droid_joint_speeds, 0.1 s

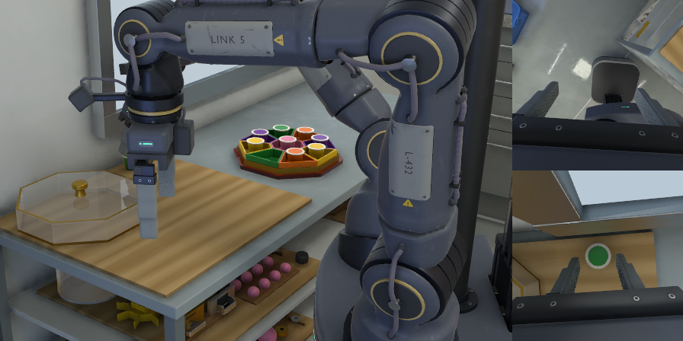R joints 7 39 -32 76 5 33 -4, 578 -508 67, 36 -21 -91, -50 -86 0, 52. L joints -23 6 -6 96 -19 84 20, 385 199 265, 0 0 -100, 0 -100 0, 110. Torso joints 508. Base. Camera 202 1103 705, 6 -92 -39, -100 -7 2

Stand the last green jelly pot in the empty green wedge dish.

[0.04, 0.06, 0.03, -0.04, 0.02, -0.02, -0.01, 0.53, 0.00, 0.00, 0.00, 0.00, 0.00, 0.00, 0.00, 0.00, 0.000, 0.000, 0.000, 0.00]
